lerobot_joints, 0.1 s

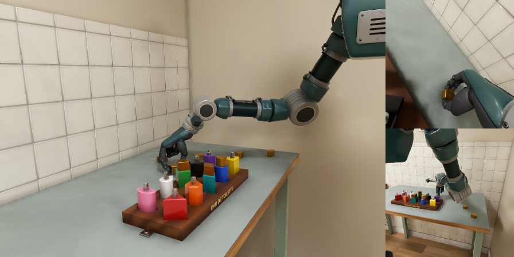R joints 28 13 -42 82 18 -59 16, 581 11 22, 0 -1 -100, 91 41 0, 22, tips 15 28 124, 24 64 125, 7 65 125, -9 40 58, -21 40 53. Torso joints 845. Base. Camera 84 750 316, 49 -85 -18, -87 -49 -3
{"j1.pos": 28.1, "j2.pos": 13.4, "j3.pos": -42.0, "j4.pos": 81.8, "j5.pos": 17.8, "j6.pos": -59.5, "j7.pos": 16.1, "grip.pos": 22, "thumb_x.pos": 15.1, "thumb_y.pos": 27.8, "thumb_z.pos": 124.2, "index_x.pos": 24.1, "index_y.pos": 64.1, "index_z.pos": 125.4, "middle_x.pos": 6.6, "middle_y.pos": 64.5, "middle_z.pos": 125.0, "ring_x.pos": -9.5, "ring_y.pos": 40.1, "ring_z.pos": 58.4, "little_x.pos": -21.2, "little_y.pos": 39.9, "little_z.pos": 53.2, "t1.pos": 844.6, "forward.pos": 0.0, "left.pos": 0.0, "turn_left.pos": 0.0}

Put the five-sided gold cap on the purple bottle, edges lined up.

{"j1.pos": 29.5, "j2.pos": 15.7, "j3.pos": -42.1, "j4.pos": 88.6, "j5.pos": 20.6, "j6.pos": -65.3, "j7.pos": 16.2, "grip.pos": 7, "thumb_x.pos": 16.2, "thumb_y.pos": 42.7, "thumb_z.pos": 120.1, "index_x.pos": 22.8, "index_y.pos": 56.5, "index_z.pos": 123.4, "middle_x.pos": 6.3, "middle_y.pos": 56.8, "middle_z.pos": 122.2, "ring_x.pos": -9.6, "ring_y.pos": 40.0, "ring_z.pos": 58.2, "little_x.pos": -21.0, "little_y.pos": 40.5, "little_z.pos": 52.3, "t1.pos": 844.4, "forward.pos": 0.1, "left.pos": 0.0, "turn_left.pos": 0.0}
